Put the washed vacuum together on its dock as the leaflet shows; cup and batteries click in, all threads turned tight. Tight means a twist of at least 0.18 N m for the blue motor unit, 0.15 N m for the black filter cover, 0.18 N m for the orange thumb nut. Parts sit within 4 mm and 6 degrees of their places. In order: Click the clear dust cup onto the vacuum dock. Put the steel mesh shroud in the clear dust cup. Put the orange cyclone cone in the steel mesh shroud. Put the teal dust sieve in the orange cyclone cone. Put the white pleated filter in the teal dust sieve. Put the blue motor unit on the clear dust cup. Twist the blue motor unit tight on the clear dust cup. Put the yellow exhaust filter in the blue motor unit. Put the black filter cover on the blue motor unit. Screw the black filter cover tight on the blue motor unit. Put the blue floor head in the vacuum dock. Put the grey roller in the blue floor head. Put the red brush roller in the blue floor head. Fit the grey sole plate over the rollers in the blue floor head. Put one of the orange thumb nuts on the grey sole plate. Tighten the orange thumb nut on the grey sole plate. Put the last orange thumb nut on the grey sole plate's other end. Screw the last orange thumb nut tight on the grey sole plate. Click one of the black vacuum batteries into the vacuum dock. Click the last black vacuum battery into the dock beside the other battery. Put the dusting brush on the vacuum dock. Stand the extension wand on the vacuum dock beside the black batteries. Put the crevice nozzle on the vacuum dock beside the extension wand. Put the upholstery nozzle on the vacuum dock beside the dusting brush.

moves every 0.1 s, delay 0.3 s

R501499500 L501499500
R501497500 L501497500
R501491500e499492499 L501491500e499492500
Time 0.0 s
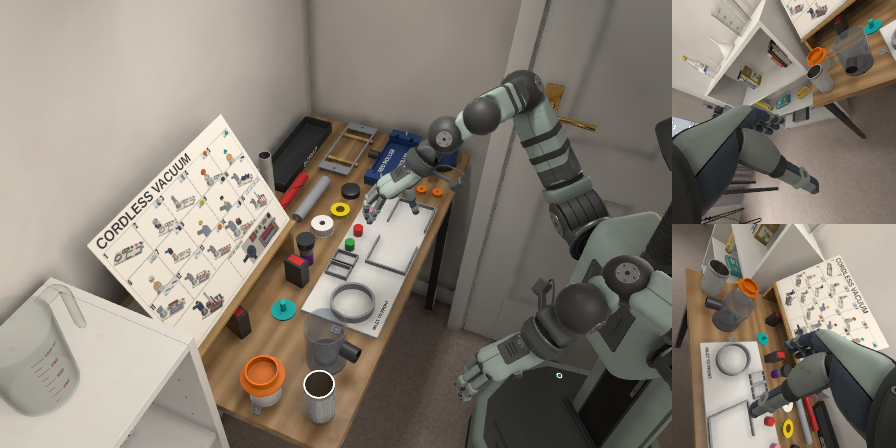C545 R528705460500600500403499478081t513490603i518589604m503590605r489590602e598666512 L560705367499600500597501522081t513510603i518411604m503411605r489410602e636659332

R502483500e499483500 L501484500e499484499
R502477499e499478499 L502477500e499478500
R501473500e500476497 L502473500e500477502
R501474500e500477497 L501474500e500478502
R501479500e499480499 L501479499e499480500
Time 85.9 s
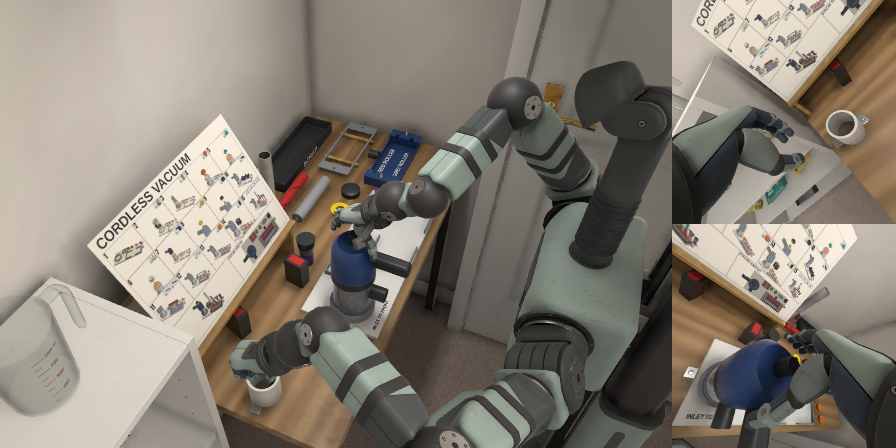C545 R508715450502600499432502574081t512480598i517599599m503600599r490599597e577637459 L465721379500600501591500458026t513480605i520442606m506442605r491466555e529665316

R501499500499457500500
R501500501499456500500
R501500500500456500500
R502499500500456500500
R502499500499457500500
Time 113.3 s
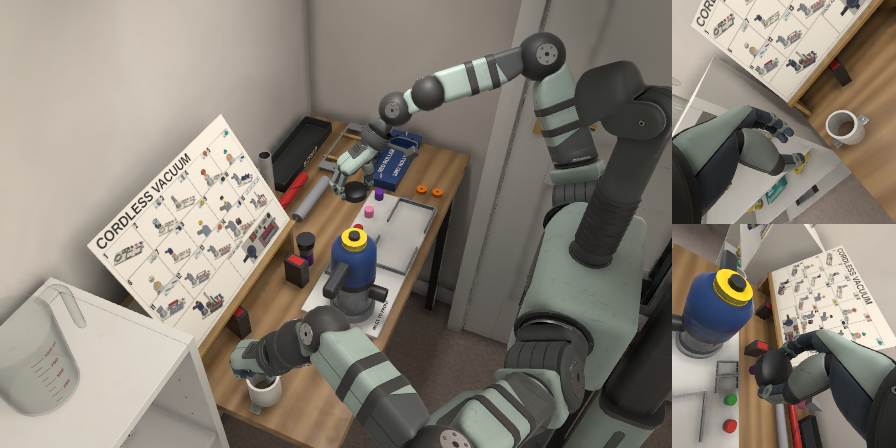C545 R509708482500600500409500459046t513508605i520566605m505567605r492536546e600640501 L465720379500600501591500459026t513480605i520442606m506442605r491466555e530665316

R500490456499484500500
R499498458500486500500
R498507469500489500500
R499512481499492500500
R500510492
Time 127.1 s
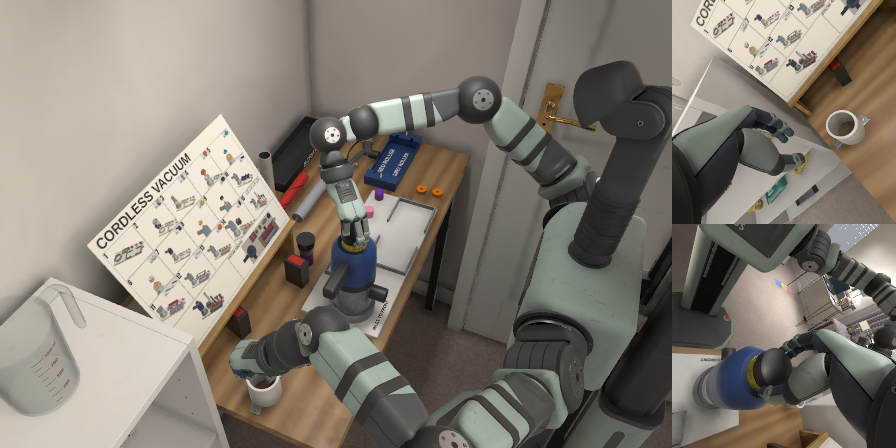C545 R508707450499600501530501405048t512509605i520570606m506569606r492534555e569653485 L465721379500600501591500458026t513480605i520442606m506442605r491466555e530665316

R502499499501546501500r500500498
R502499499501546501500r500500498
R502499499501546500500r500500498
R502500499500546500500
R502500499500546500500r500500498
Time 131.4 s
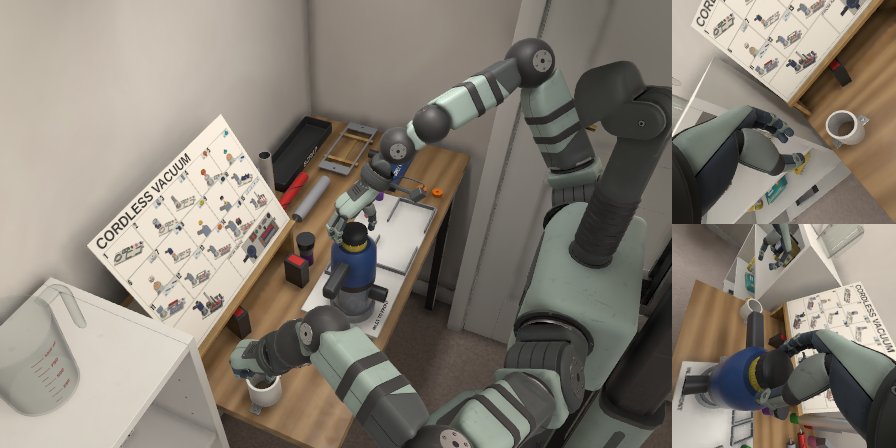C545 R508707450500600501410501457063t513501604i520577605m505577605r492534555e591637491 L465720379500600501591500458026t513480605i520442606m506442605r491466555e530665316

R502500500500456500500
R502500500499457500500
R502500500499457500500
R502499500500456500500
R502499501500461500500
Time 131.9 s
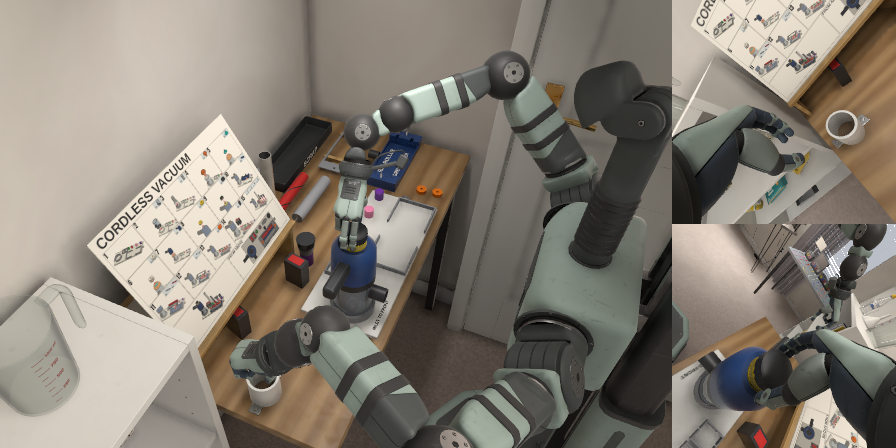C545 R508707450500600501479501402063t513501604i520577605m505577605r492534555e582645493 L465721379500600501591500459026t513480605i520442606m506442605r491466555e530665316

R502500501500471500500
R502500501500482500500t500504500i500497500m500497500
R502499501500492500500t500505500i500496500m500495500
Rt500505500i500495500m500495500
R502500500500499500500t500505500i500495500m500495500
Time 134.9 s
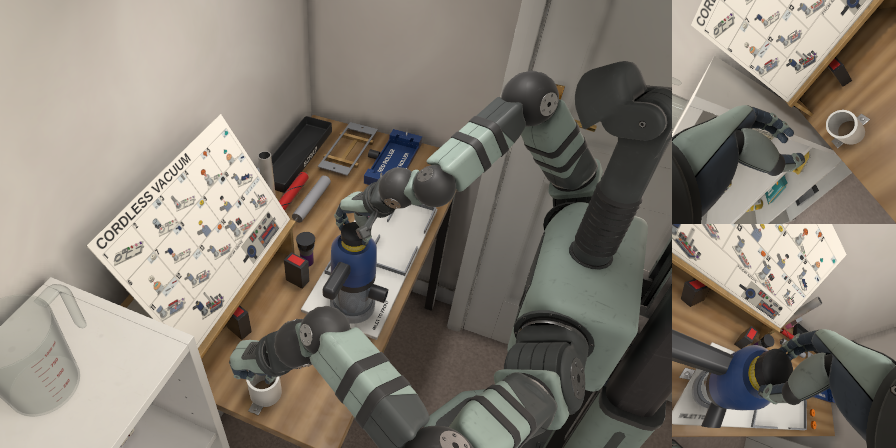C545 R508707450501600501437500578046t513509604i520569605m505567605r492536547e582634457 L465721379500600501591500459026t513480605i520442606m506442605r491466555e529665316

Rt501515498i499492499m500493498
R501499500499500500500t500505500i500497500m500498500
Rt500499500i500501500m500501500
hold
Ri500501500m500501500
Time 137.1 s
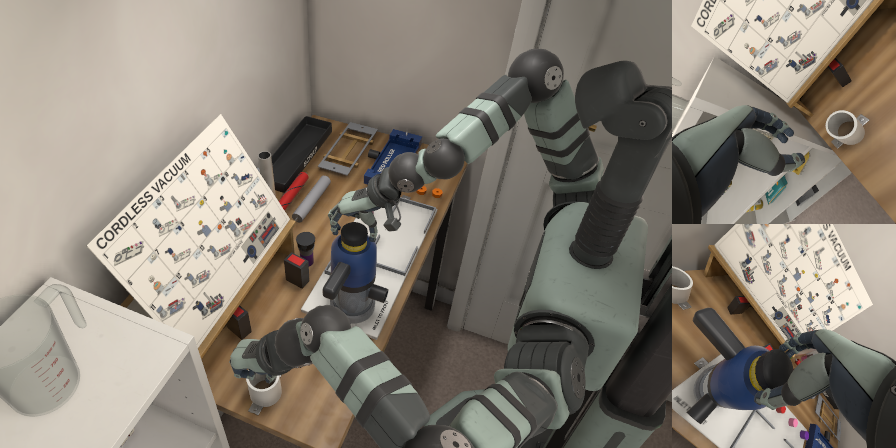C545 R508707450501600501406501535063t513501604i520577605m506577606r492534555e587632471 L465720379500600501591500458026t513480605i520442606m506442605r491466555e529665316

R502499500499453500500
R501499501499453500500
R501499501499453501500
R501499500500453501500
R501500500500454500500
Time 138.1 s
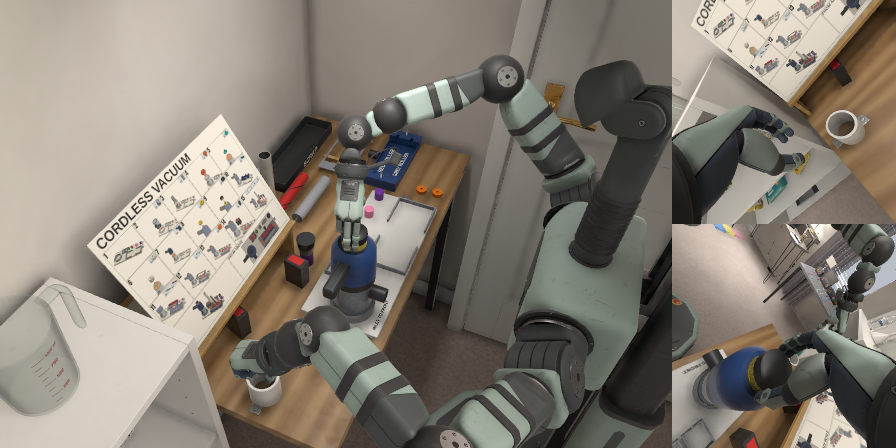C545 R508707450499600501485501401063t513501604i520577605m506577606r492534555e579646492 L465721379500600501591500459026t513480605i520442606m506442605r491466555e530665316

R503500500500495499500t500505500i500495500
Rt500505500i500495500m500495500
R501499500500500500500t500505500i500495500m500495500
R501499500t500505500i500495500m500495500
R502500500500502500500t499500500i500495500m500495500
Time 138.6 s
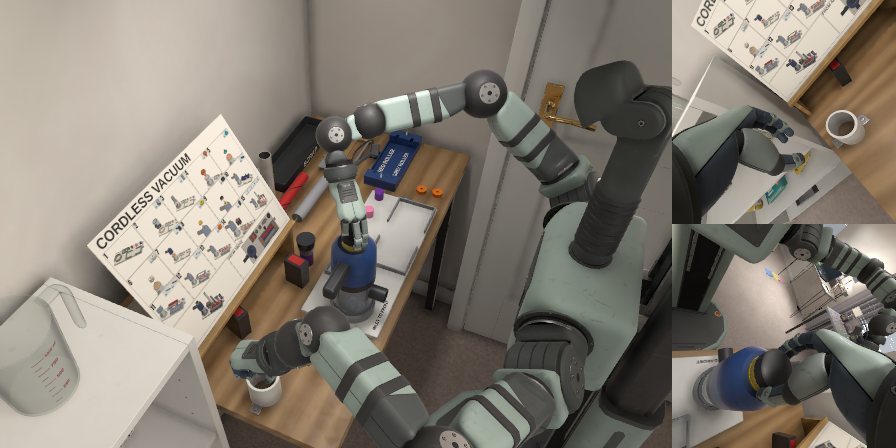C545 R508707450499600500527500404055t513506604i520573605m506573606r492534555e571651487 L465720379500600501591500459026t513480605i520442606m506442605r491466555e530665316

R502499500500509500500i500499500m500499500
R502499500500518500500t500508500i499497500m500497499r500500499
R502500501500528501500t502517499i499495500m500494499r500500498
R501499501501536501500t502522497i499492499m499491498r500500497
R502499500501540500500e522490515
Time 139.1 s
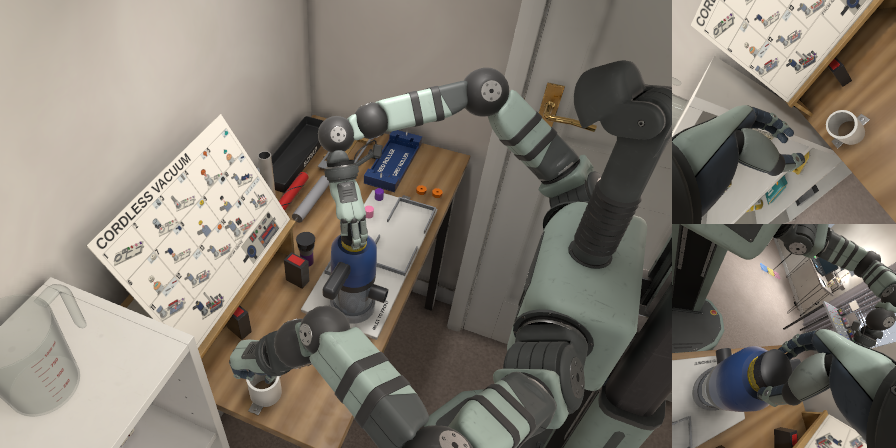C545 R508707450500600500518500402050t512506604i520568605m506569606r492534555e572650488 L465721379500600501591500458026t513480605i520442606m506442605r491466555e530665316

R502499499500540500500i499490499m499490498r500500498
R502499500500539500500m500490498r500500498
R502499500501540500500r500500498
R502499499501540500500r500500498
R501499499501538500500
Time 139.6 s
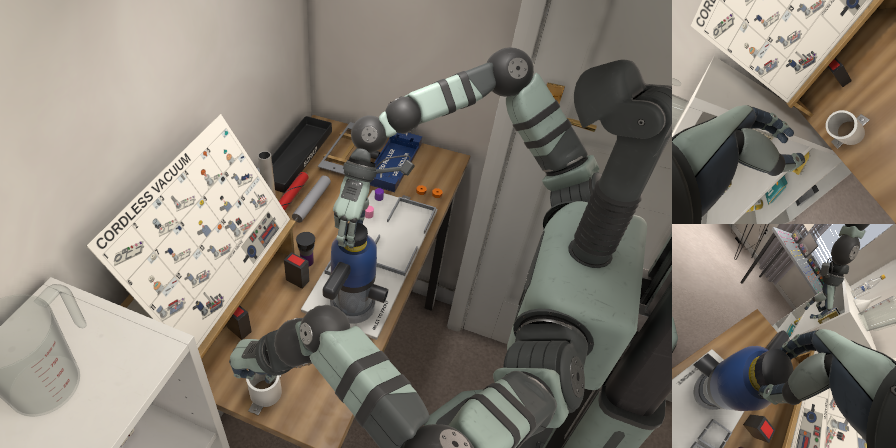C545 R508707450500600501457500410046t512509604i519567605m505568605r492534552e584644496 L465720379500600501591500458026t513480605i520442606m506442605r491466555e530665316

R501499499501531500500t503519497r500500498
R501499499501523500500
R501499499500512500500
Ri500491499r500501499
hold
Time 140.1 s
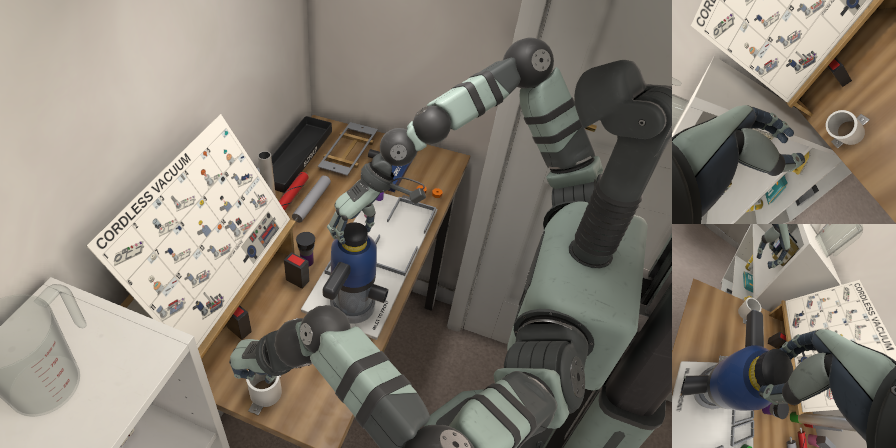C545 R508707450500600501407500462046t512509604i519567605m505568605r492534549e591638492 L465720379500600501591500459026t513480605i520442606m506442605r491466555e530665316

hold
R502499499500508499500
R502499499500516499500r500501499
R501499499501525500500
R501499499501532500500
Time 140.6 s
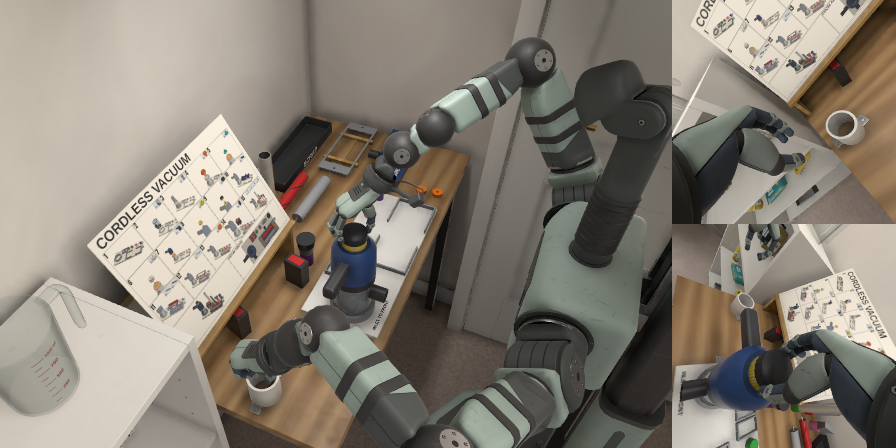C545 R508707451500600501405500470046t513509604i520567605m505568605r492535548e591636490 L465720379500600501591500458026t513480605i520442606m506442605r491466555e529665316

R501499499500536499500
R501499500500535499500e487498465
R501499500501529500500
R501498500500521500500t506520497r499501500
R501498501500512500500
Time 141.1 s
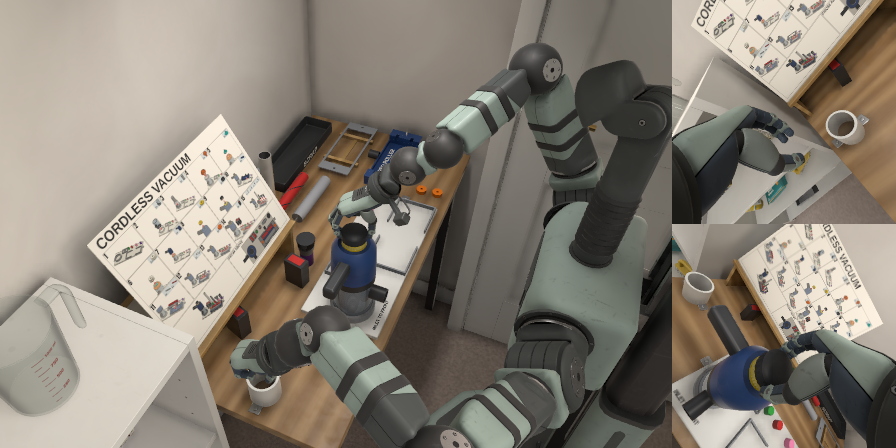C545 R508707450501600500403500523046t511509604i520567605m506568605r492536547e589632477 L465720379500600501591500459026t513480605i520442606m506442605r491466555e530665316

Rt510520498
hold
Rt511520497i497492499
Rt509515498i498494499m499493498
Rt503505500i499498500m500498500
Rt499500500i501500500m500501500
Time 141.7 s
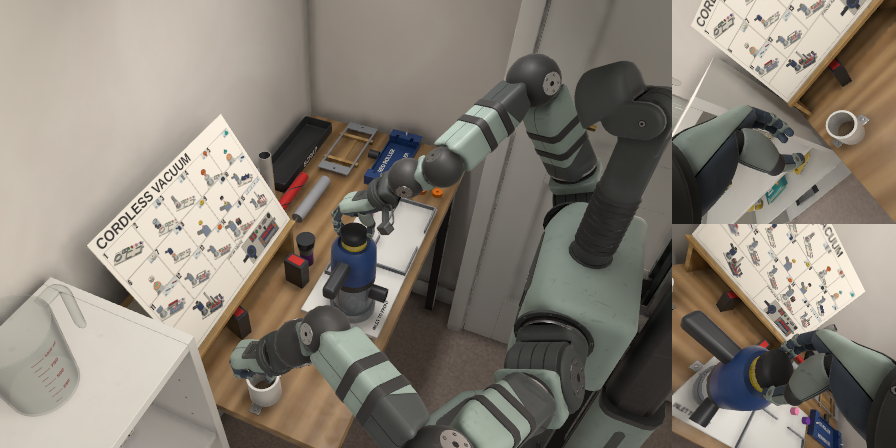C545 R508708450500600501412500547045t508510604i521566605m505568605r491536547e586632468 L465720379500600501591500459026t513480605i520442606m506442605r491466555e529665316

Rt499500500i500501500
Rt501500500i500501500m500501500
R501499500t501500500i500501500m500501500
Rt501498500i500503500m500503500
Rt502495500i500508500m500507500r500499502
Rt504492500i499509500m500508500r500498505
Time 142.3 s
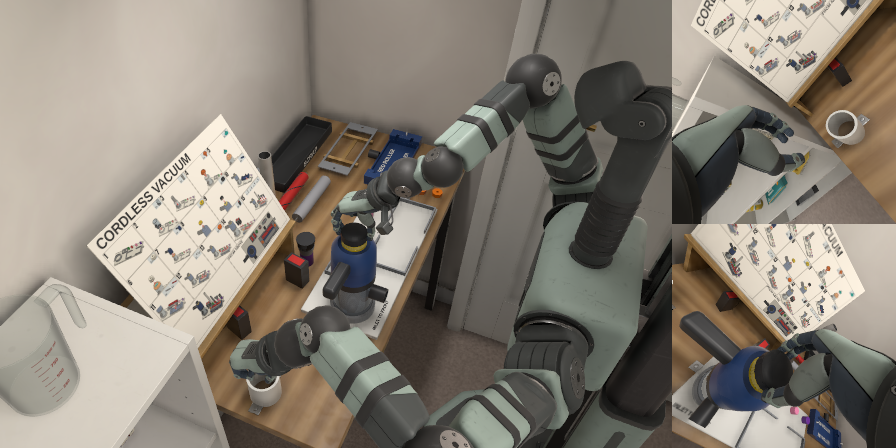C545 R508707450500600501412500547049t507507604i522568605m505569605r491536547e586632468 L465721379500600501591500459026t513480605i520442606m506442605r491466555e529665316

Rt504495500r501498506
Rt503498500i499503500r501499505
Ri499501500r500499504
R502498500t501500500i499501500m500501500
R502493501500500499500
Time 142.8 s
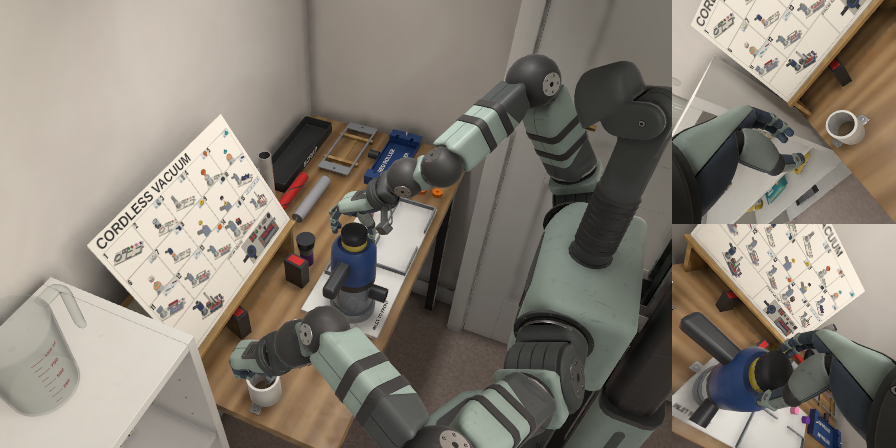C545 R508707450501600501412500548064t511500604i521577605m505577605r491534552e586632467 L465721379500600501591500459026t513480605i520442606m506442605r491466555e529665316

R502486501i500501500
R502483501500499500500
R501484500500499500500
R501490500
hold
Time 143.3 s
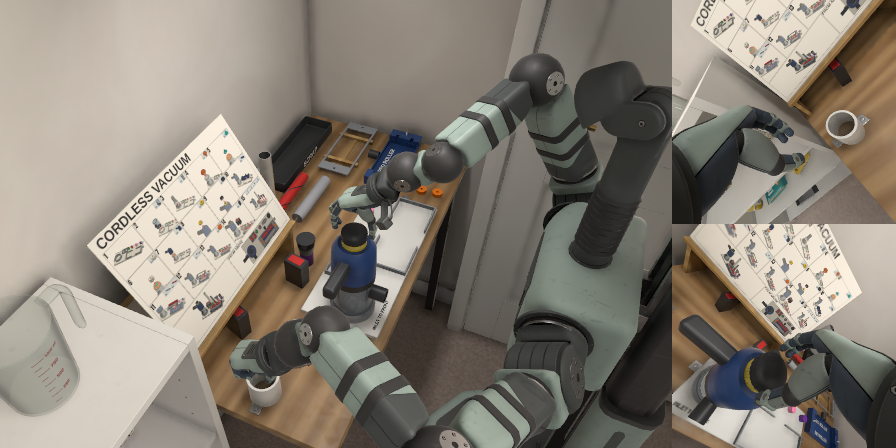C545 R508703450501600501412501547065t513500604i520578605m505578605r491533555e587631467 L465721379500600501591500458026t513480605i520442606m506442605r491466555e529665316

hold
hold
hold
R502500501
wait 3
R503496511t500505500i500497500m500497500
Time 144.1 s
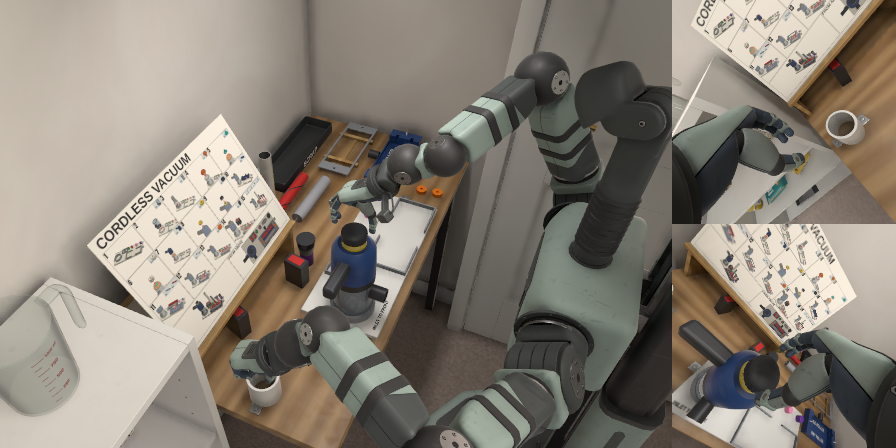C545 R508700450502600501412501547065t513500604i520579605m505578605r491533555e589630467 L465721379500600501591500459026t513480605i520442606m506442605r491466555e529665316

R504492522t500509500i500494500m500493500
R504492535t500507500i500491500m500490500
R505495546t500506500i500494500m500495500
R507499552t500505500i500496500m500495500
R507504554501499501500t500501500i500499500m500499500
R507511554501499502500t500506500i500497500m500496499
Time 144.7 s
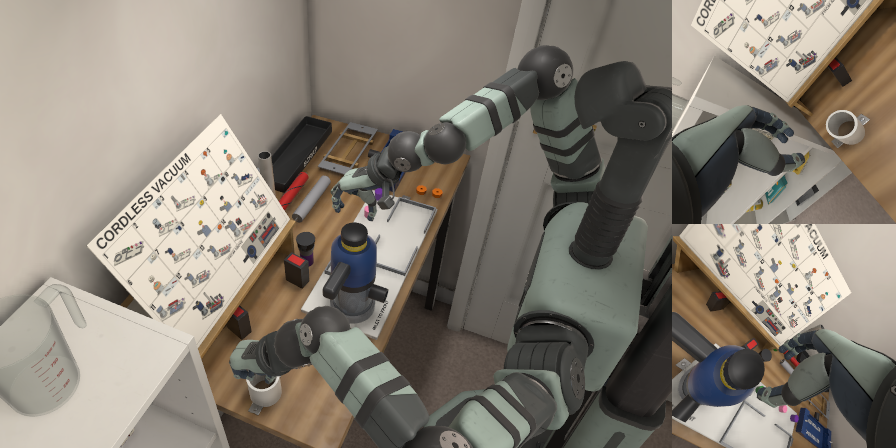C545 R509698459502600501412501547053t513507604i520573605m505572605r491533555e592630472 L465720379500600501591500459026t513480605i520442606m506442605r491466555e529665316

R508516552t500501500i500499500m500498500e509512536
R509521551501499502500t500502500i500499500
R508523550501499502500t500509499i500495499m500495499r500500499
R508525548501499502500t500500501i500498500m501500500r501500500
R508526547501499503500t500498500m500501500
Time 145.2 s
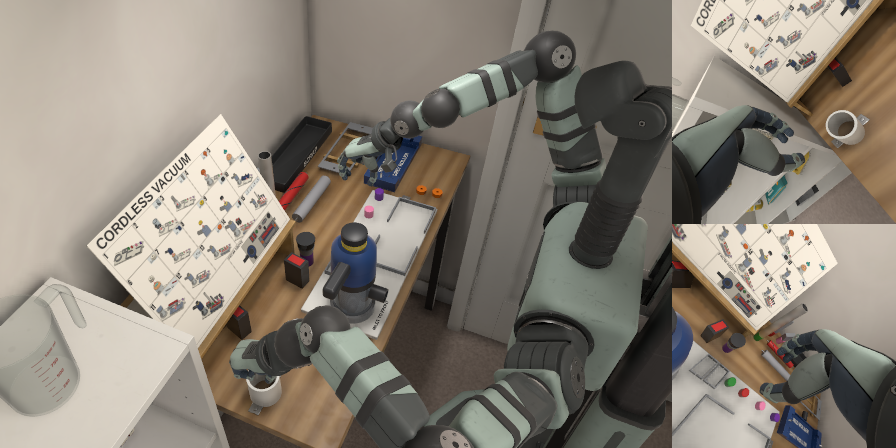C545 R512702488500600502411499546042t513512604i520568605m505567605r491533555e599633491 L465720379500600501591500458026t513480605i520442606m506442605r491466555e529665316

R509527547501499503500r500500501
R509528547501499503500
R509528547501499503500
R509528546501499503500
R509527546e509527523
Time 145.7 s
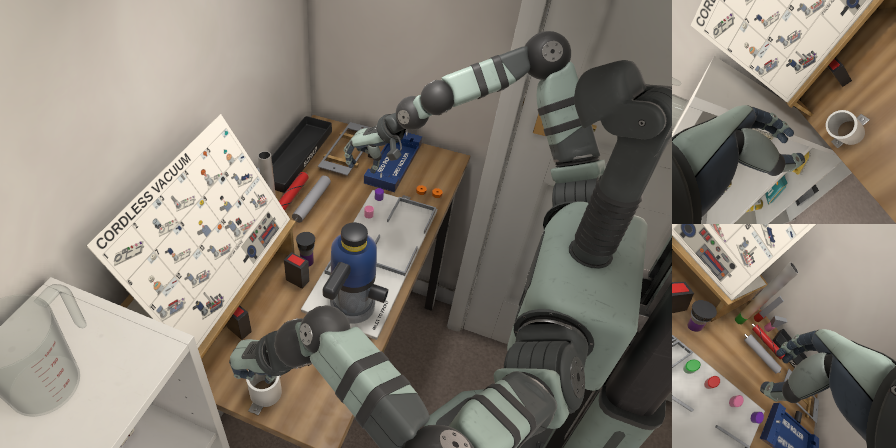C545 R515715512496600503410495544040t513513605i520566605m506566605r492533555e604643507 L465721379500600501591500458026t513480605i520442606m506442605r491466555e530665316

R509527547500499502500
R510527547500499503500
R510526547501499503500
R510525547
R510525547501500502500
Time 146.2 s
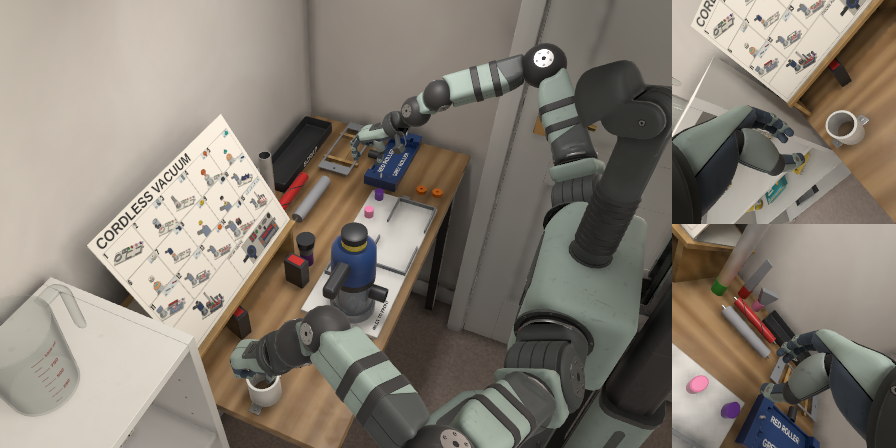C545 R520732541491600504410490542042t513512604i520566605m505567605r491533556e610657520 L465720379500600501591500458026t513480605i520442606m506442605r491466555e530665316

R510525547
R510525547
R510524546500500501500
R509523542
R507519532
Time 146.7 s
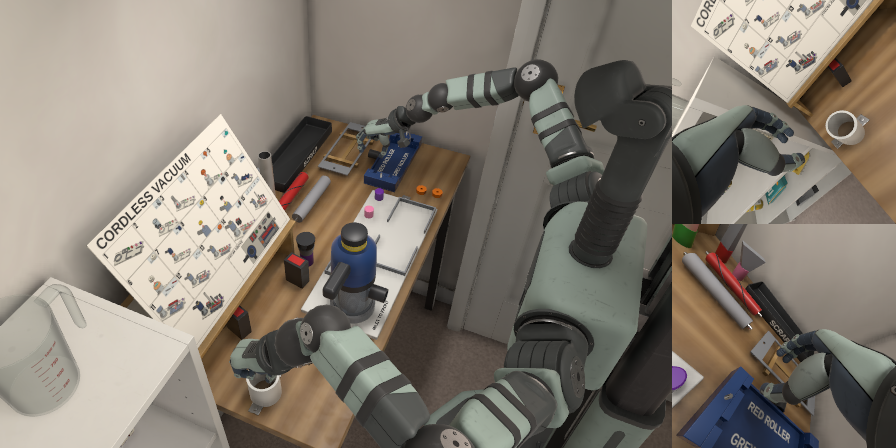C545 R524745565488599505410487541042t513512604i520566605m505567605r491533556e610670527 L465720379500600501591500458026t513480605i520442606m506442605r491466555e530665316

R505515521
R503508510
hold
hold
hold
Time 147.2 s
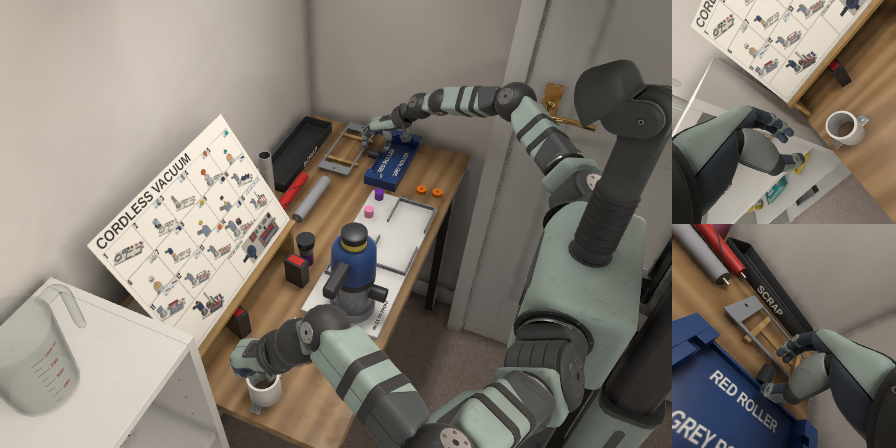C545 R529759588488599505410487541042t513512604i520566605m505567605r491533556e603685529 L465720379500600500591500458026t513480605i520442606m506442605r491466555e530665316

hold
hold
R500498498
hold
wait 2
R501506500
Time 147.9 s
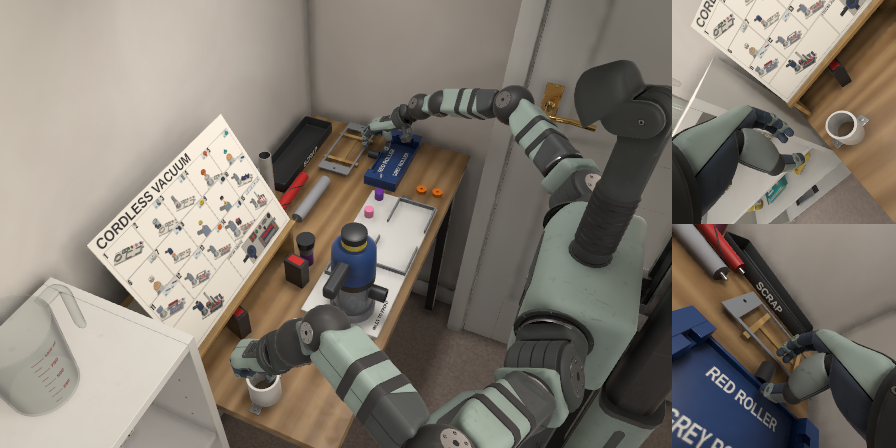C545 R529759588487599505410486541042t513512604i520566605m505567605r491533556e603686529 L465720379500600501591500459026t513480605i520442606m506442605r491466555e530665316

R501513501501500500500
R501517500
R501515499
R501509499
hold
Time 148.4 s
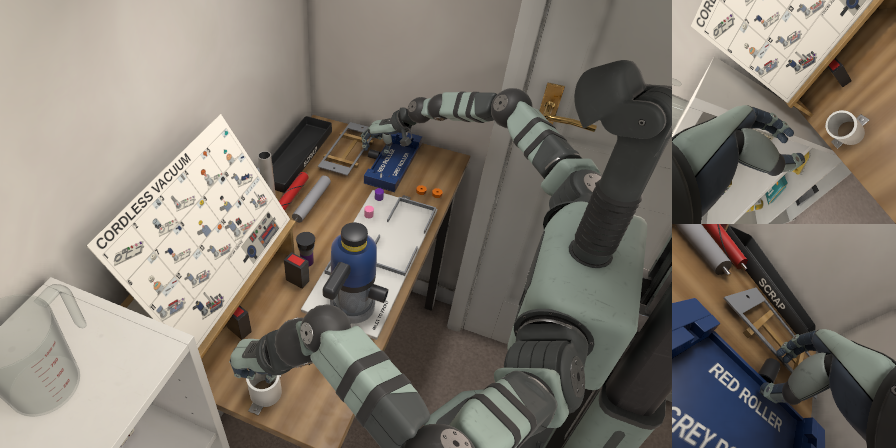C545 R529763589488599506410486541042t513512604i520566605m505567605r491533556e602688529 L465720379500600501591500458026t513480605i520442606m506442605r491466555e530665316

hold
Rt500502500i500498500m500498500
Rt500506500i500495500m500495500
Ri500495500
Ri500495500m500495500
Rt500504500i500499500m500495500
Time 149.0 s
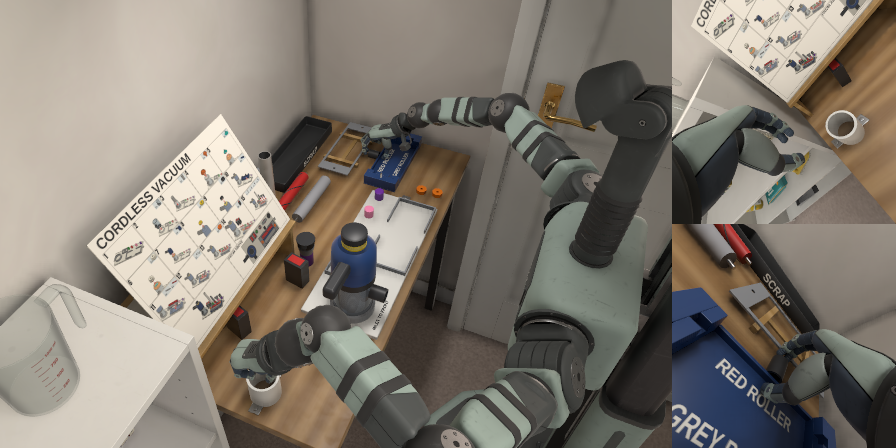C545 R529766588487599506410486541042t512512604i520566605m505566605r491533556e601691529 L465720379500600501591500458026t513480605i520442606m506442605r491466555e530665316

Rt500504500m500495500
Rm500501500
Rt501505499i499495499m500497499
Rt502517496i499489498m500492497r500500498
Rt503527492i498484496m499485495
Rt503528490i499483495m499486494r500500497
Rt503529490i499482495m499486495
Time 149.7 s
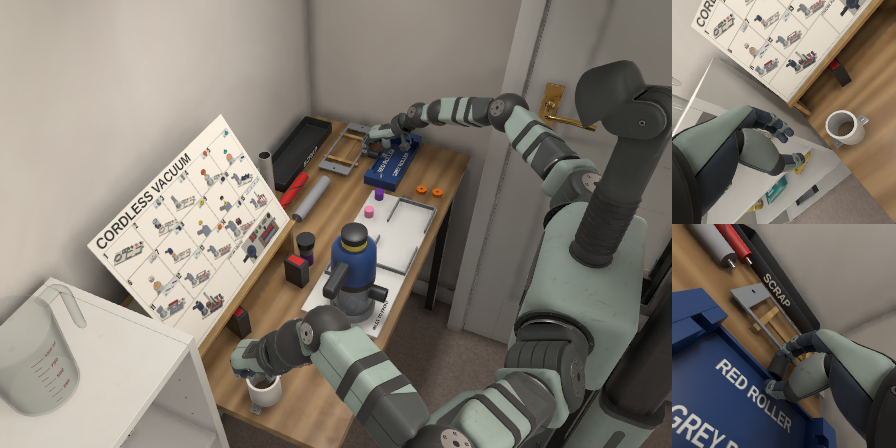C545 R529766588488599506410486541032t512517604i520562606m505561605r491533556e601691529 L465720379500600501591500458026t513480605i520442606m506442605r491466555e530665316

Rr500500498
Rr500500498
Rr500500498
R501498499
R501490497r500500498
R501479493
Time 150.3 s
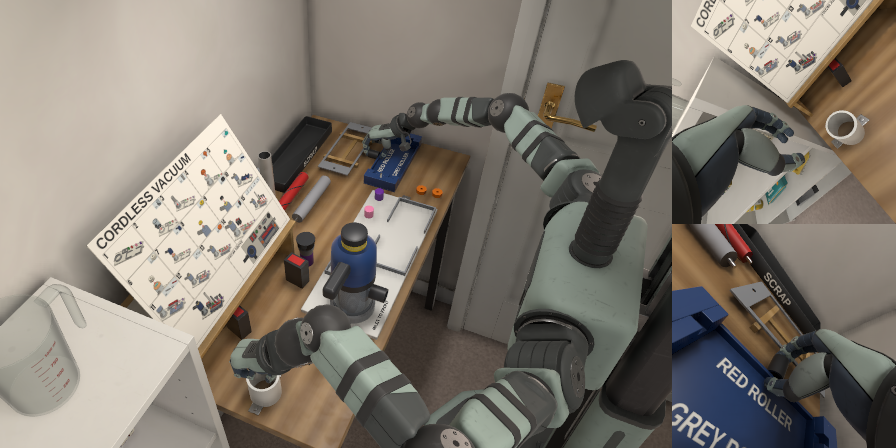C545 R529766588488599506410487541025t513520604i519560605m506557605r491534551e600691529 L465720379500600501591500458026t513480605i520442606m506442605r491466555e530665316

R501469482
R502465470500499500500t503530489i499486496m498490496r500501498
R502465460499500498500e522466497
R502470454e521471496
R502475451499500498500
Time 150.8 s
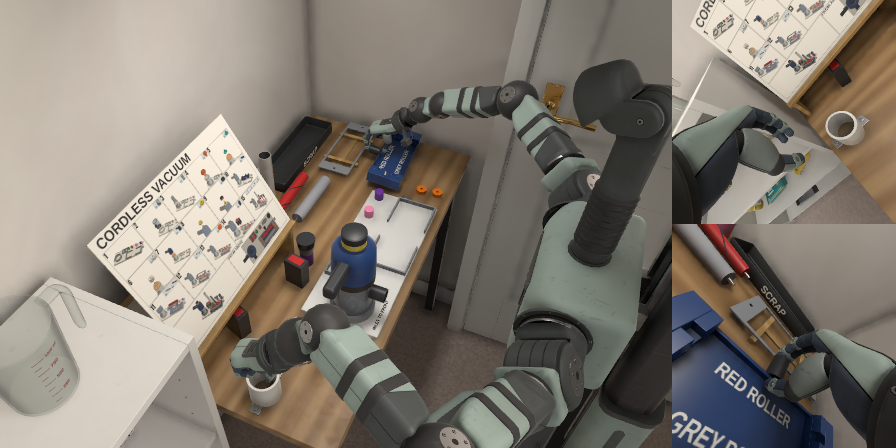C545 R529758583487599506410486541024t511519604i519556605m506554604r491534549e604683529 L465720380500600500591500459026t513480605i520442606m506442605r491466555e530665316

R503480450499499497500t505530488m499491497r500501499
R502485449499499497500
R501492448499500497500
R500500447
R499507448499500498500
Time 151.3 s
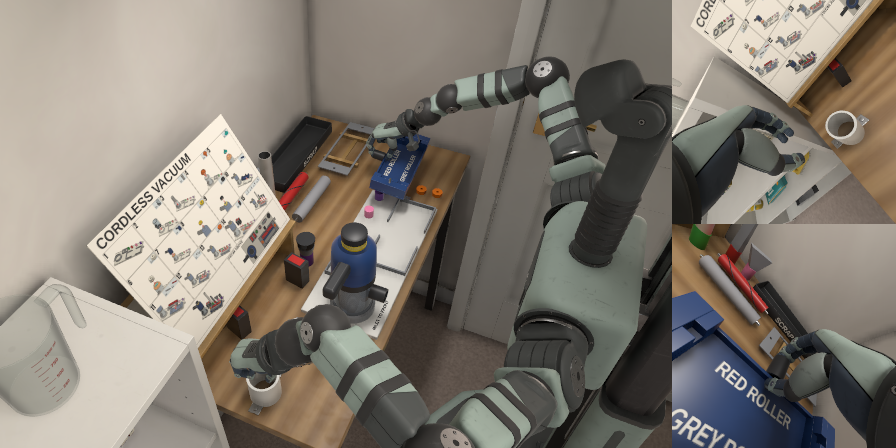C545 R530745558490599505409489541024t511519604i518557605m506554603r491535547e616667527 L465720379500600500591500458026t513480605i520442606m506442605r491466555e530665316

R498512449498500498500
R498514450498500497500e476496494
R498515452
R498515457
R499514468
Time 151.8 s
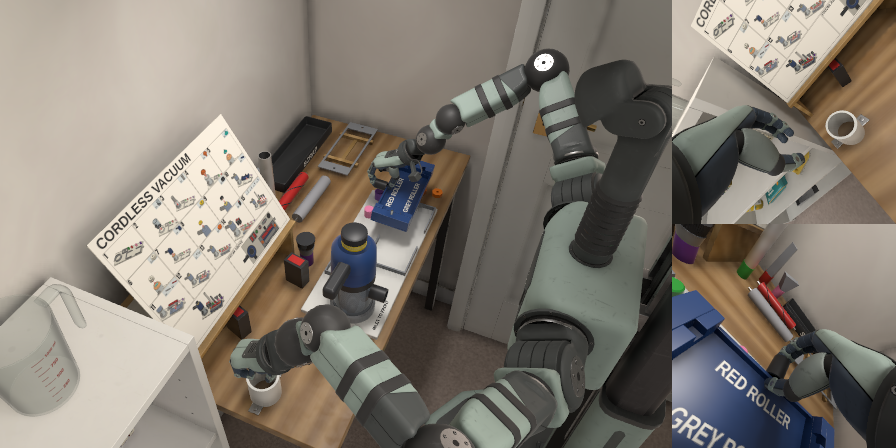C545 R529748530494600503409493542023t512520604i518557605m506554604r491535547e613660523 L465720379500600500591500459026t513480605i520442606m506442605r491466555e529665316

R499512478
R500507489
hold
hold
hold
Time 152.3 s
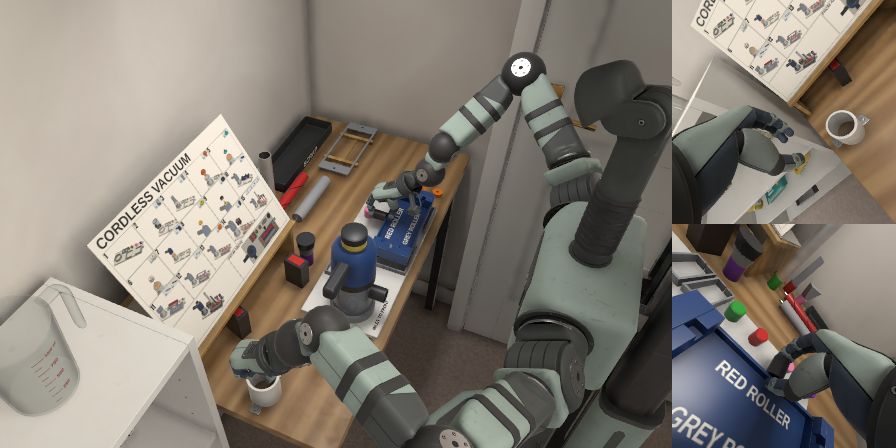C545 R528756512495600503409494541023t512520604i518557605m506554604r491535547e600660520 L465721379500600501591500459026t513480605i520442606m506442605r491466555e529665316

hold
R501499500
R501499501
hold
hold
hold
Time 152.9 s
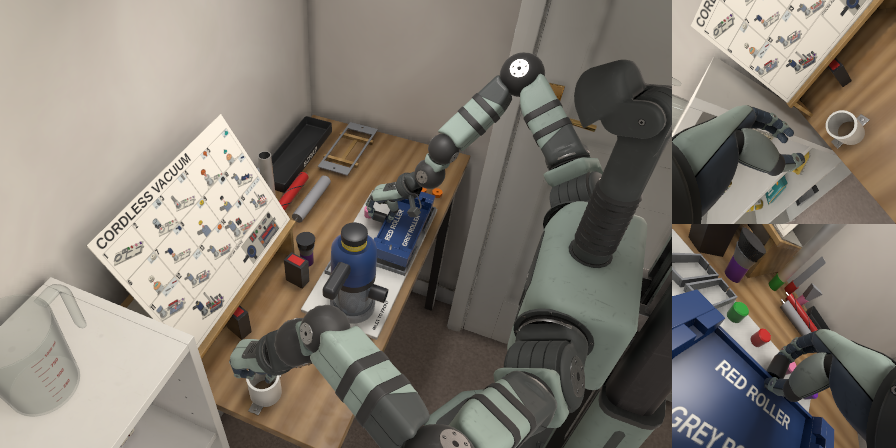C545 R528756512495600503409494541023t512520604i518557605m506554604r491535547e600660520 L465720379500600501591500459026t513480605i520442606m506442605r491466555e530665316

R501500500502501499500
R500502499503502499500t503530488i501486496m499492498r500501500
R500504499502502499500
R501504499
R502503498
R503500497
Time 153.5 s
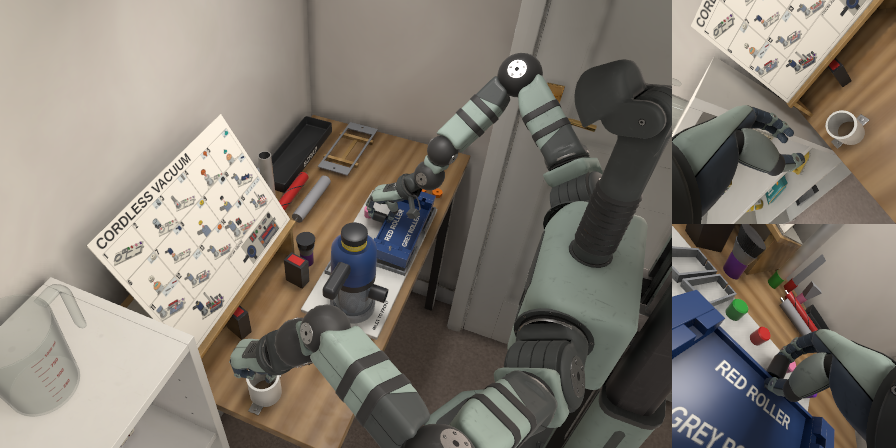C545 R528757512495600505410493543023t512520604i518557605m506554604r491536547e597660519 L465720379500600501591500459026t513480605i520442606m506442605r491466555e530665316

R503499497500500499500
R502500497499500499500
R501503498498500498500t506530488i499488496m498490497
R500505500497500497500
R500506502497500497500
